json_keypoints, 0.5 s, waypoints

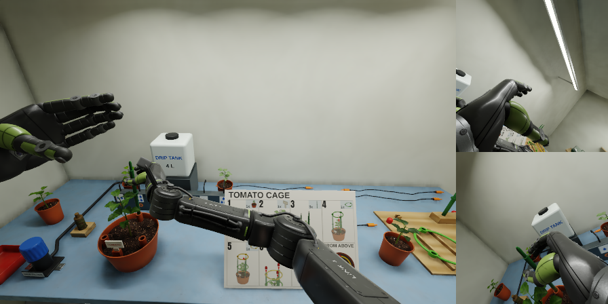R 680 103 1137, 57 79 -24, 82 -56 10, 36, tips 12 21 124, 21 72 126, 4 73 125, -10 40 66, -21 39 60. L 400 77 1380, -33 -94 7, -90 29 -34, 96, tips 15 12 123, 21 -106 124, 4 -106 125, -13 -107 122, -28 -104 102. Base. Head -18 25. Camera 112 -27 1451, 86 -28 -43, -31 -95 0
{"right": {"points": [611.6, 7.8, 1165.3, 656.5, 118.3, 1134.3, 702.8, 86.7, 1139.7], "thumb": [12.2, 21.1, 124.5], "index": [20.8, 72.1, 125.7], "middle": [3.9, 72.5, 125.5], "ring": [-9.7, 40.1, 65.7], "little": [-21.2, 39.1, 59.6]}, "left": {"points": [439.8, 190.3, 1371.0, 348.4, 93.9, 1360.2, 452.5, 60.7, 1399.3], "thumb": [15.0, 12.0, 123.1], "index": [21.1, -105.6, 124.2], "middle": [4.0, -106.2, 125.3], "ring": [-12.6, -106.9, 121.5], "little": [-28.1, -104.4, 102.2]}, "base": [0.0, 0.0, 0.000], "head": [-0.314, 0.437]}

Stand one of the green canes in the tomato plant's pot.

{"right": {"points": [609.6, 8.5, 1167.1, 661.0, 114.6, 1136.9, 694.5, 91.7, 1141.0], "thumb": [13.7, 32.6, 124.5], "index": [21.3, 65.1, 126.1], "middle": [3.9, 66.0, 126.0], "ring": [-10.5, 40.1, 65.8], "little": [-21.4, 39.1, 59.5]}, "left": {"points": [440.3, 191.1, 1371.2, 349.0, 94.6, 1360.2, 453.1, 61.4, 1399.3]}, "base": [0.2, 0.5, 0.000]}
